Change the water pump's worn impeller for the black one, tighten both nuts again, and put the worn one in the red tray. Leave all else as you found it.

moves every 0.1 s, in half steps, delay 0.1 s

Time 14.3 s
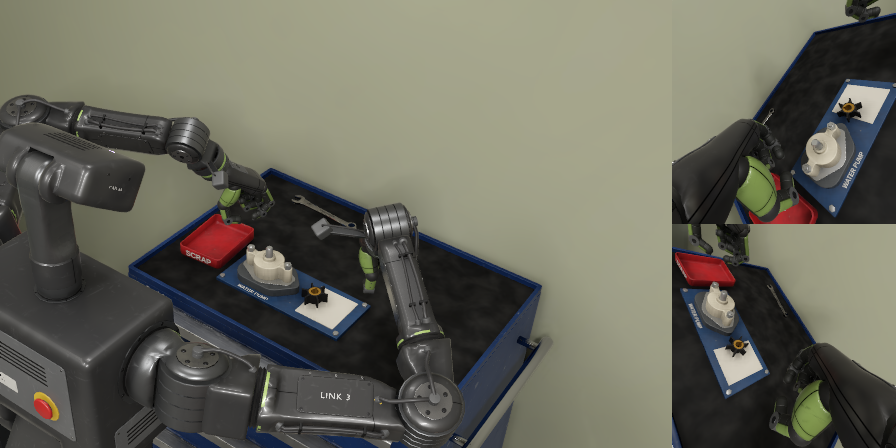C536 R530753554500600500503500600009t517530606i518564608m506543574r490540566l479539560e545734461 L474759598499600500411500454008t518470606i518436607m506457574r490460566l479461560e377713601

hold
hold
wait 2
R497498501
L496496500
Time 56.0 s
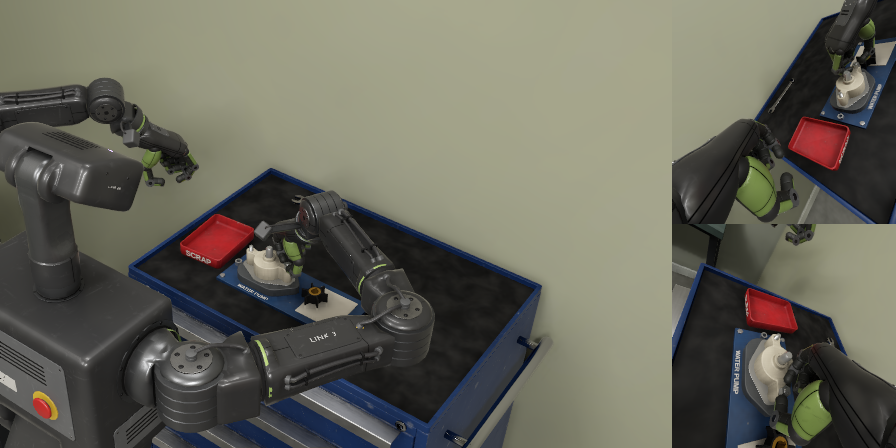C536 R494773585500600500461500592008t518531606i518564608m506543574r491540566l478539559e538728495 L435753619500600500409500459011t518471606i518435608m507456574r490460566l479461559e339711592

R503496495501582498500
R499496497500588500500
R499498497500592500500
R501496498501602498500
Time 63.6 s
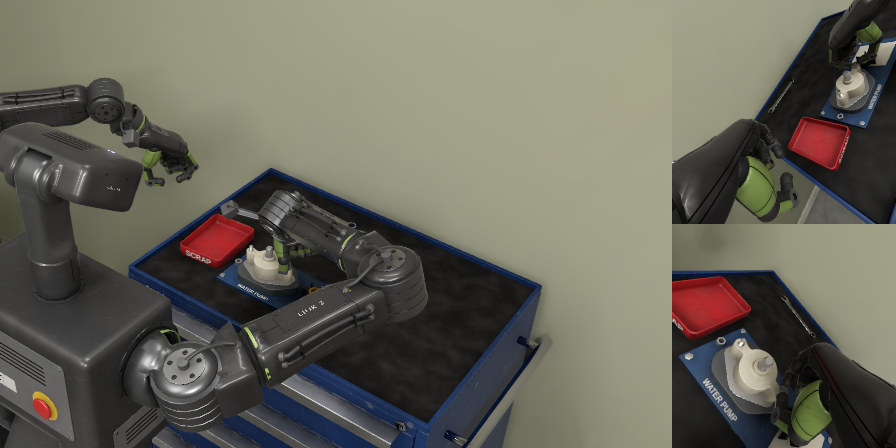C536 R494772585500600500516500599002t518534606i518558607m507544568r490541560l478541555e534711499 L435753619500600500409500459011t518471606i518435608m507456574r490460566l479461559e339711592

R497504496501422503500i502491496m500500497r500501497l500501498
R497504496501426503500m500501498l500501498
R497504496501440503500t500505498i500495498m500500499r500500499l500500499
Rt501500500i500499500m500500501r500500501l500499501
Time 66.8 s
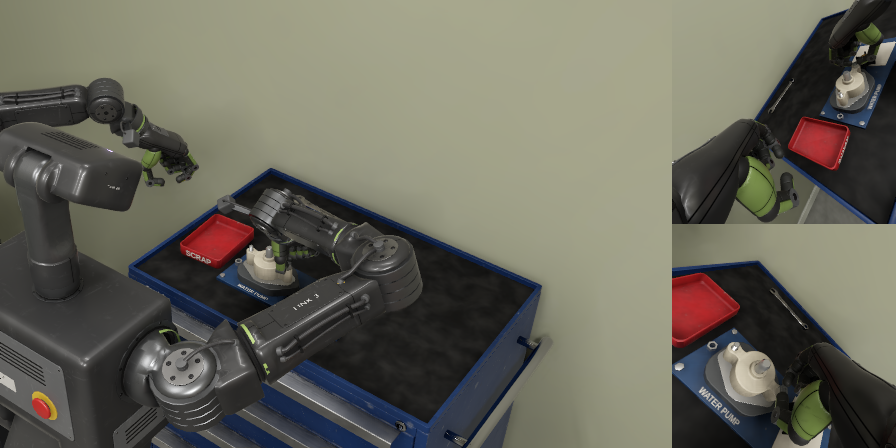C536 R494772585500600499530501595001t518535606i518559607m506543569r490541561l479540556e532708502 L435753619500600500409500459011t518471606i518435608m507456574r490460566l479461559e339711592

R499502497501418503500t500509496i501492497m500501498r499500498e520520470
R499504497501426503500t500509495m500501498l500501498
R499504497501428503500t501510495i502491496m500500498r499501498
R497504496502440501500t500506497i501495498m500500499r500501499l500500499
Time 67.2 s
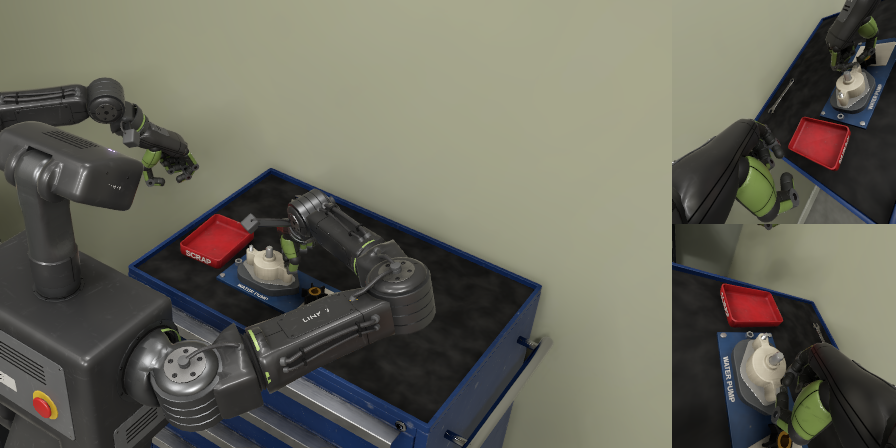C536 R494772585500600500472500596002t518535606i518559607m506545566r490541559l479541553e536712495 L435753619500600500409500459011t518471606i518435608m507456574r490460566l479461559e339711592

Rt500501500i500499500m500500501r501500501l500499501e504530502
R499504497499506502500t500498500i499502500
R500502496498542499500t500496500i499504500
R500500496500566500500e495474502
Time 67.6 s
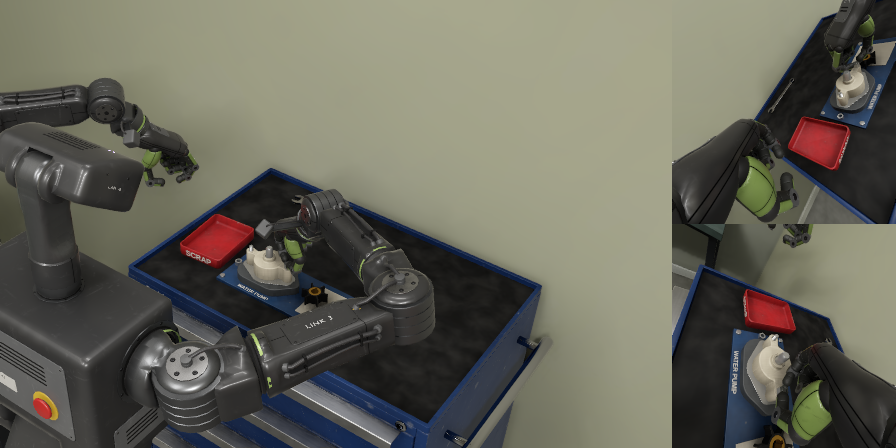C536 R494772585500600500462500592003t518534606i518560607m506544567r491542559l478540554e537717495 L435753619500600500409500459011t518471606i518435608m507456574r490460566l479461559e339711592

R500498496502574501500i500502500
R502498496500580500500m500499503r499500502l501500502
R501496498501584498500m500499505r500498503l500500502
R499498497501594498500
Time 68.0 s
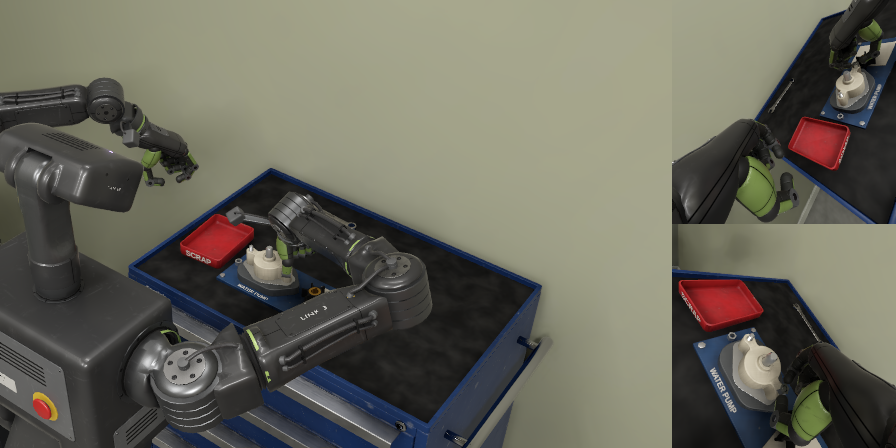C536 R494773585500600500517500598007t518531606i518563607m506544568r490541561l479540555e535712497 L435753619500600500409500459011t518471606i518435608m507456574r490460566l479461559e339711592

R499496497501606498500m500500503r500499503l500500502
R499496497501614498500m500500502e440488582
R497496496500616500500i500501500m500500502l500500502
R497496496498618499500t500505500i500496500m500500502r500500502l500499503e428506580
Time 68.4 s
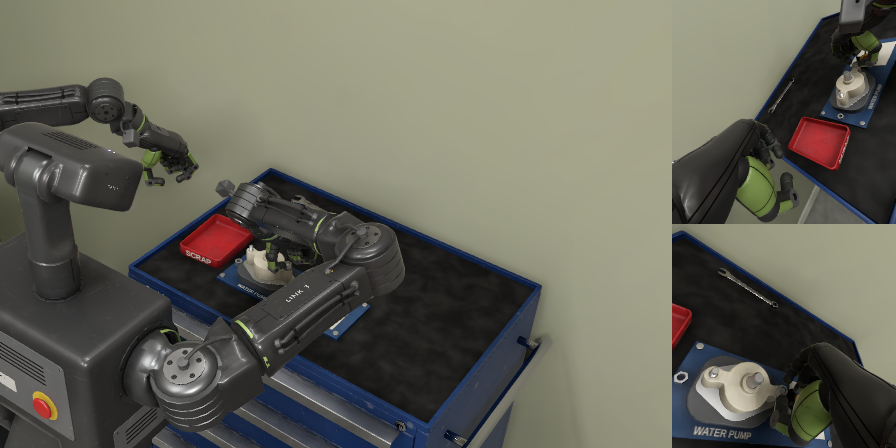C536 R494773584500600501583500556007t518531606i518563607m506543572r490540564l478540557e526709511 L435753619500600500409500459011t518471606i518435608m507456574r490460566l479461559e339711592

R496498494498618499500
R496498494498590499500e442510551
R498500495500544500500t500501498i500499499l501500500
R502498496500486500500t501506496i501495497m500500498r500501498l501500498e500484496
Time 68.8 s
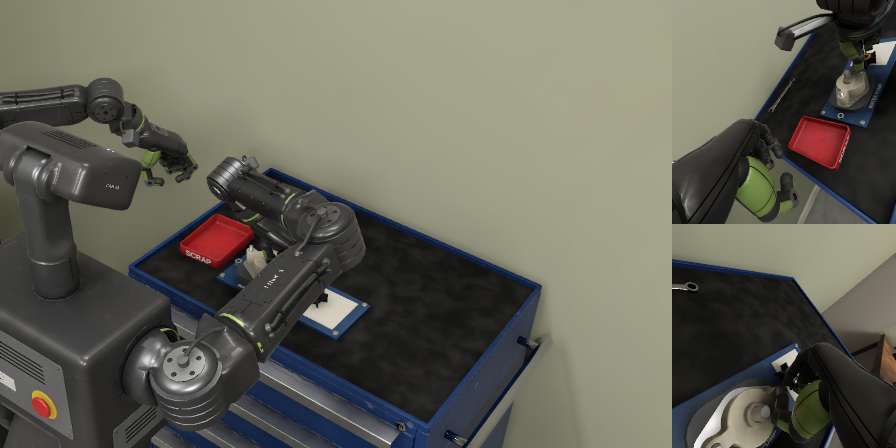C536 R494772584500600500599500487002t517535607i518559607m506543574r490540566l478539560e512711525 L434753620500600500409500459011t518471606i518435608m507456574r490460566l479461559e339711592

R505500496499428502500t502512492i503489493m500500497r500500497l501500497e532470465
R505498496499394502500t502515492i503487492m500500497
R504500497499384502500i502486493m500500497r500500497l501500497
R503500499499382502500t501516492i500487493m500500497r500500497
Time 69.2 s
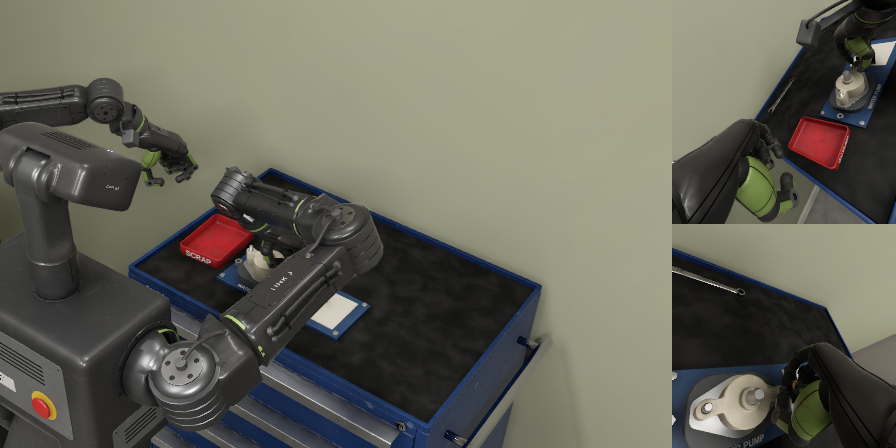C536 R494772584500600500591500541001t518535606i520559607m506543571r491540563l479539557e518706518 L435753619500600500409500459011t518471606i518435608m507456574r490460566l479461559e339711592

R503502499499384502500t502515492i502488493m500500497l501500498
R501502498499388502500t502513493i500489494m500500497r500500497l500500498
R498504499501400503500t502512494i495491495m500500497l500500498e539518441
R498504499501410503500t502510494i495492495m500500497r499501497l500500498
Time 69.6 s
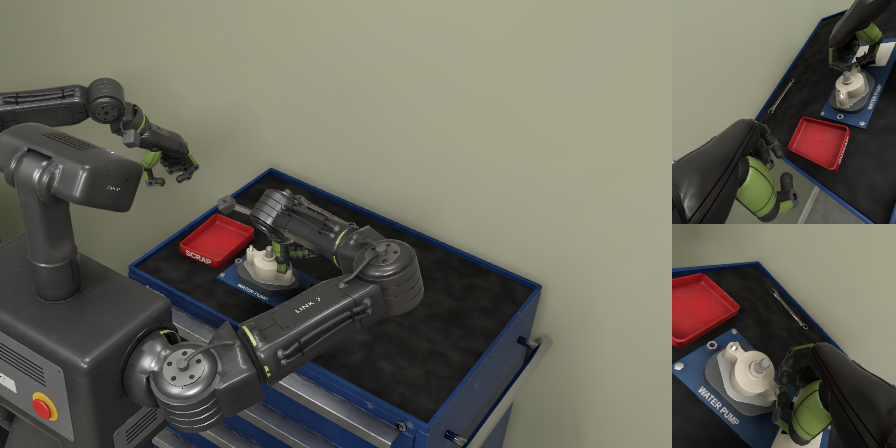C536 R494772585500600500529500596000t517535606i523558607m506543567r491540560l479539554e532709502 L435753619500600500409500459011t518471606i518435608m507456574r490460566l479461559e339711592

R499504497500418500500t503510495i499492496m500500497l500501498
R501504498500422500500t503509495
R501504498501426503500t502509496i501493497m500501498r500501499
R499504497501446503500t501504498i500497499m500501500
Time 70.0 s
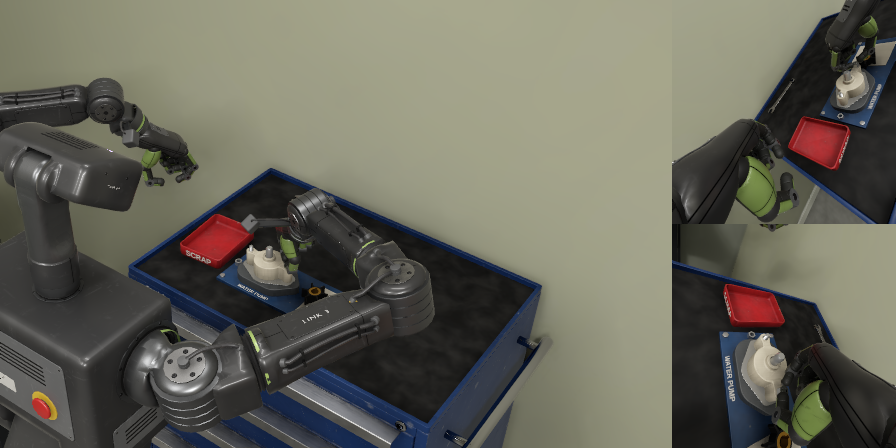C536 R494772585501600500469500595001t518535606i519559607m506543564r490541557l479540552e536713495 L435753619500600500409500459011t518471606i518435608m507456574r490460566l479461559e339711592

Rt499500500i499500500m500500501r500500501l500499501
R502502496500514500500t499498500i499502500r500499501
R502502496500548500500t499496500i499504500
R502500496500568500500
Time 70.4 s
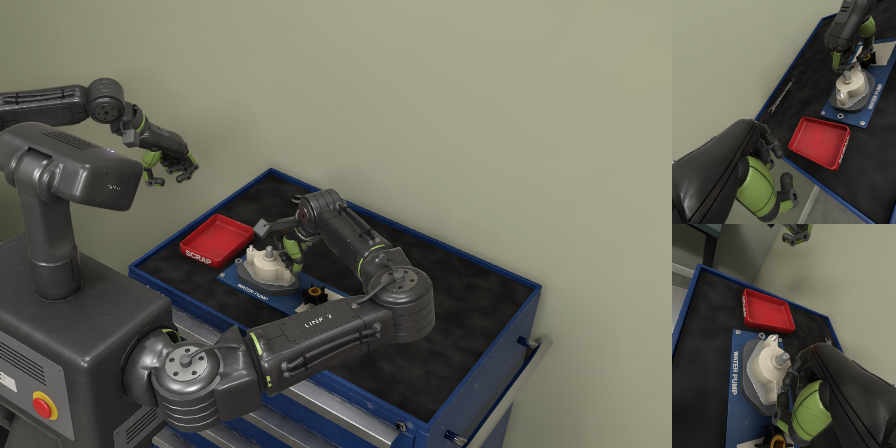C536 R494772585500600500464500593003t517534606i518560607m506544565r490540558l478539553e537716495 L435753619500600500409500459011t518471606i518435608m507456574r490460566l479461559e339711592

R502498496500576500500t500498500
R502496496500582500500m500500504r500500503l501500502
R499496497501586498500m500500506r500500504
R499496497501596498500i500501501m500500506r500499504l500501504
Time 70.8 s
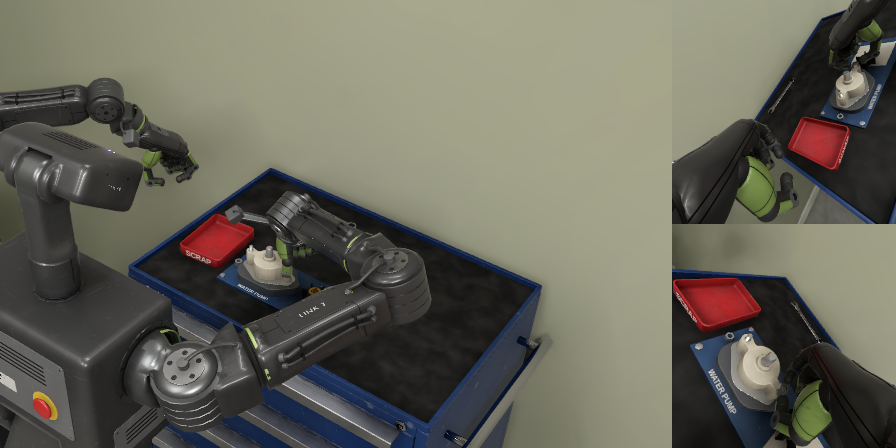C536 R494773584500600499521501598007t517531606i518563607m506543567r490540560l479539554e535710498 L435753619500600500409500459011t518471606i518435608m507456574r490460566l479461559e339711592

R499498497501608498500m500500505r500500502l500500503
R499496497501614498500m500499503r500500502l500500503e438492581
R497498496501618498500t501502500i500498500m500500503r500501504l500499503
R498498495500618500500t501504501i501495500e429508578
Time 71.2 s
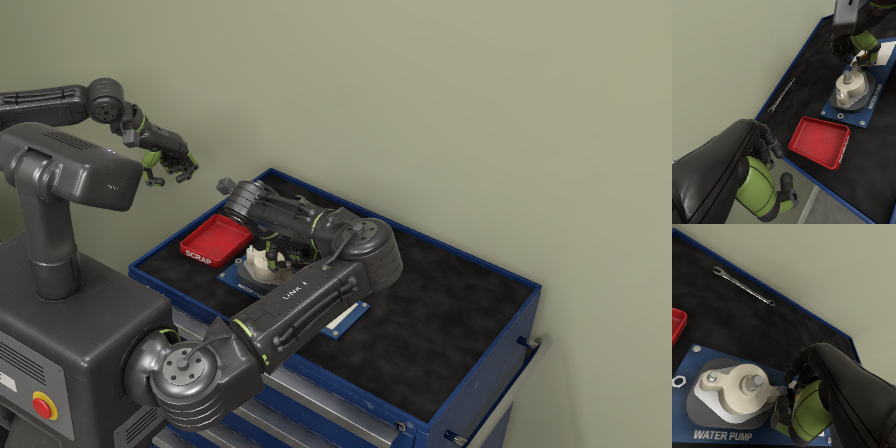C536 R494772585500600501585500553007t517531606i518564608m506543573r490540563l479539558e525707511 L435753619500600500409500459011t518471606i518435608m507456574r490460566l479461559e339711592

R496498494500616500500t501503501
R496498494498582499500t500502499i500498499
R498500495497534501500t501503497i500498498m500500498r500500498l501501499
R502498496499472502500t500504498i500497498m500500497r500500497l501501498
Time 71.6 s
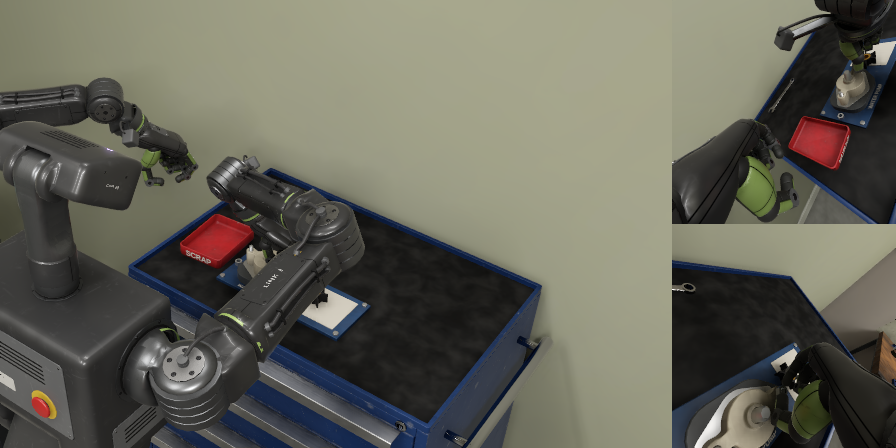C536 R494772584500600500599500486002t517534606i518559607m506543574r490540566l478539560e511710525 L434753620500600500409500459011t518471606i518435608m507456574r490460566l479461559e339711592

R504500497499418502500e544482458
R505500496499392502500t500505499i500496499m500500497r500500497l500500498
R504500497499384502500t501506497i501496498l500500498e566490428
R504502497499382502500t500507497i501495498m500500498
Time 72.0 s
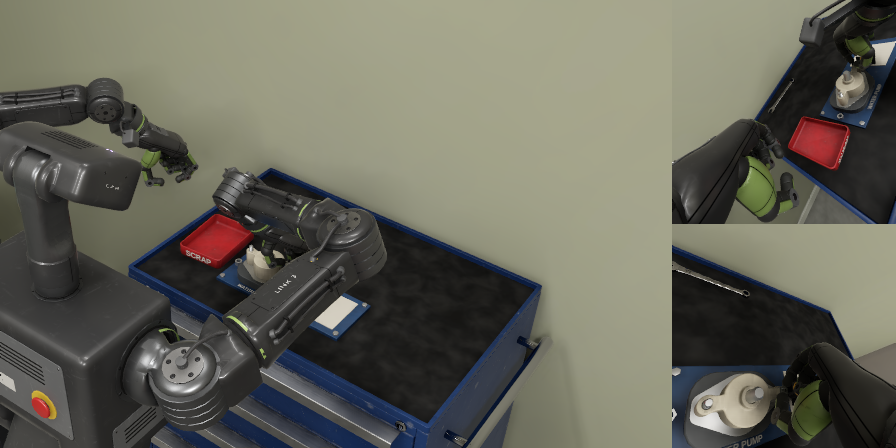C536 R494772584500600500589500545002t518534606i518558607m507543570r490540563l479539557e519708517 L435753619500600500409500459011t518471606i518435608m507456574r490460566l479461559e339711592

R501502498499382502500t500508496i501494498m500500498r499501498l500501498e564514418
R501502498499392502500t500509496e550514429
R499502497501406503500i501493497m500501498r500501498l500501498e533506445
R499502497501414503500t500510495i501492497m500501498r500501498
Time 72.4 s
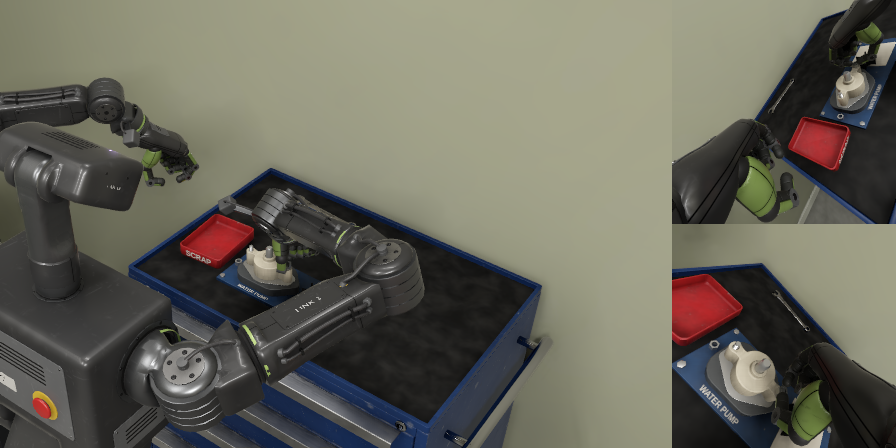C536 R494772585500600499527501596001t518534606i518558607m507543568r490541561l478540555e532709501 L435753619500600500409500459011t518471606i518435608m507456574r490460566l479461559e339711592

R499504497502420501500t501511494i502492496m500500497r500501498l500501498
R499504497502424501500i502491496m500500497r500501498l500501498
R497504496501428503500t501510494i502492496
R497504496499448502500t500505498i500496499m500501500
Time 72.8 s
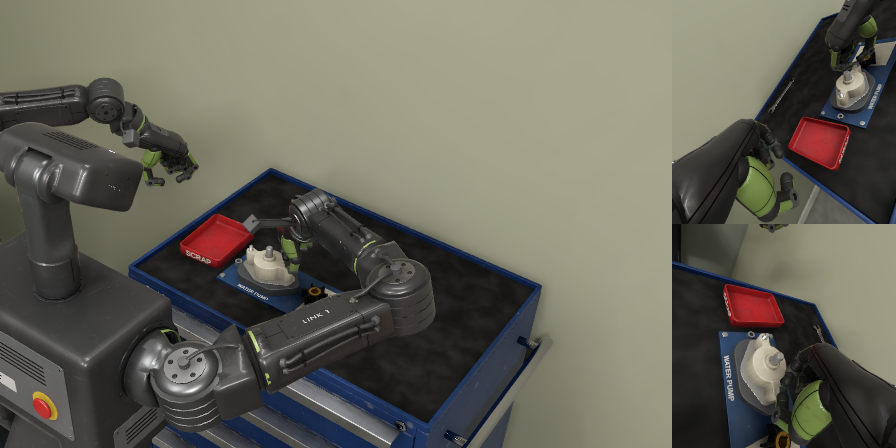C536 R494772585501600500469500595001t518535606i519559607m507544565r490542558l478542553e536713495 L435753619500600500409500459011t518471606i518435608m507456574r490460566l479461559e339711592

R497504496499478502500t500499500i499500500m500500502r500500501l500499501
Rt500497500i499502500
Rt500496500i499504500
hold
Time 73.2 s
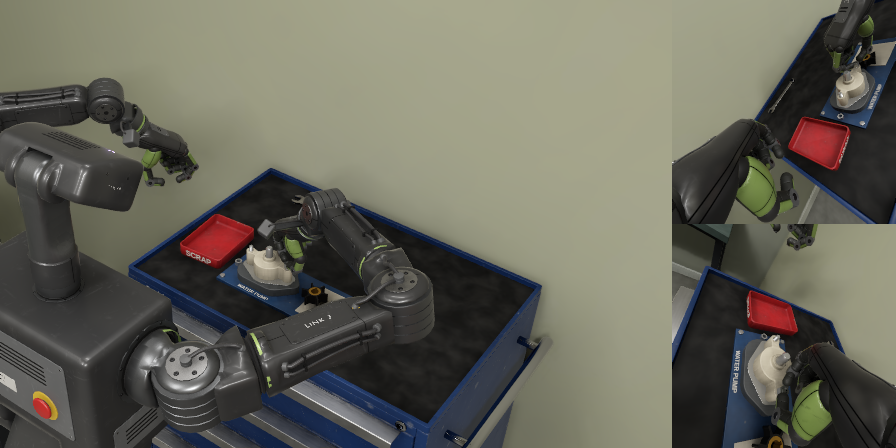C536 R494772585500600500454500589004t517533606i518560607m507544566r490542559l478541553e537717495 L435753619500600500409500459011t518471606i518435608m507456574r490460566l479461559e339711592

hold
R501496498500504500500m500500504r500498503l500500502
R502496496500530500500m500499505r500499504l500500503
R500496496501558498500m500500506r500499505l501499505e496474498
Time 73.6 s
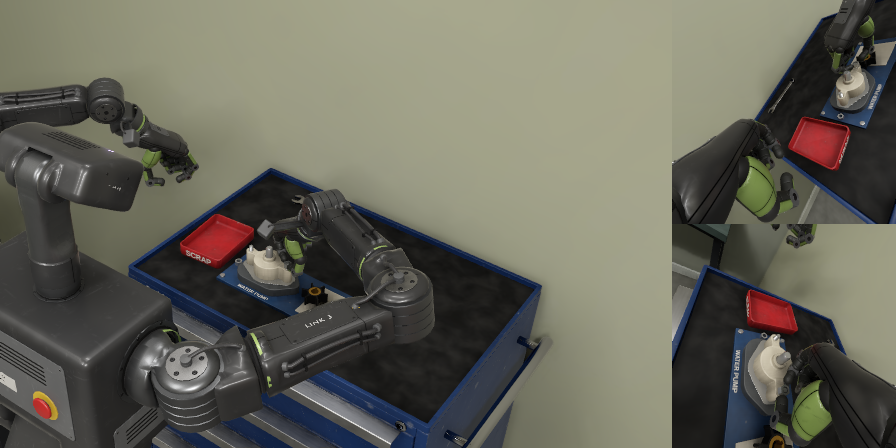C536 R494773585500600500458500591007t517531606i518562607m507544568r490541560l478541554e537717495 L435753619500600500409500459011t518471606i518435608m507456574r490460566l479461559e339711592

R500496496501572498500i500501501m500500504r500500504l501498503
R500498496501578498500r500500502l501499503
R501498498501584498500m500500502r500500502
R501498498500588500500
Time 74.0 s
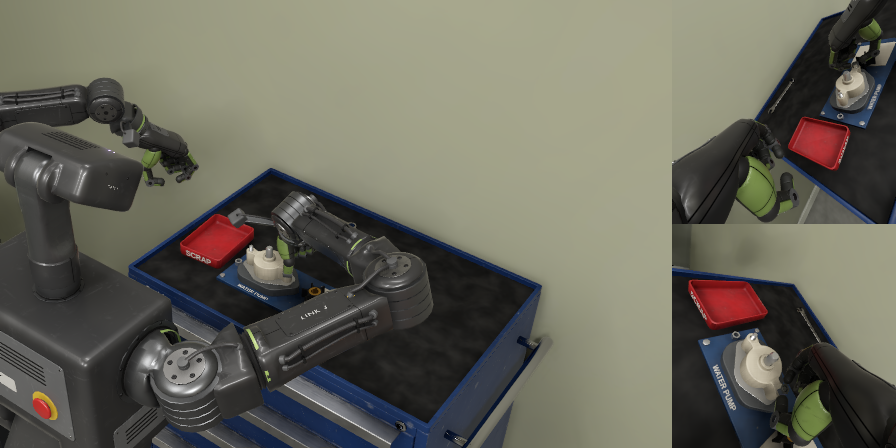C536 R494773584500600500511500599008t517531606i518563608m507544573r490541565l479539559e535711496 L435753619500600500409500459011t518471606i518435608m507456574r490460566l479461559e339711592

R499496497500600500500
R500496496501612498500e445486577
R499496497501616498500
R497496496501616498500t500505500i500495500e429504581
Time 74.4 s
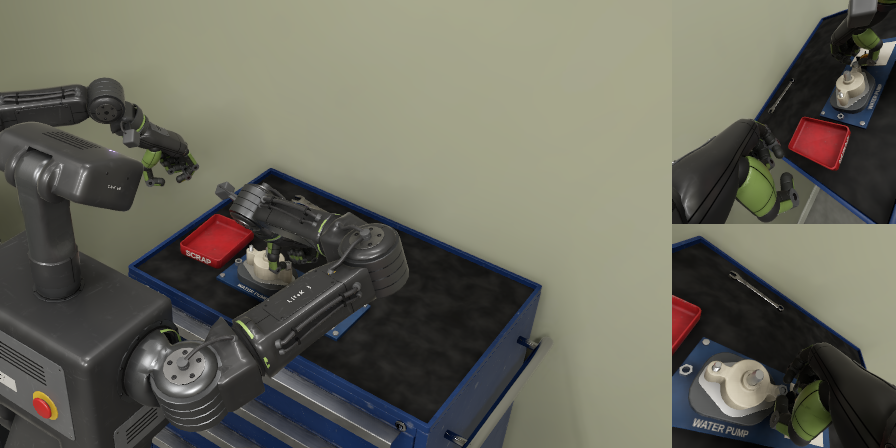C536 R495772584500600500578500563008t517531606i518564608m507544574r490541566l479539559e527708509 L435753619500600500409500459011t518471606i518435608m507456574r490460566l479461559e339711592

R496498494498616499500
R496498494498606499500i500495500e432510562
R498500495498564499500t501502498i501499498m500500499
R502498496500512500500t501502498i501498498m500500498r500500498l500500498e487492507
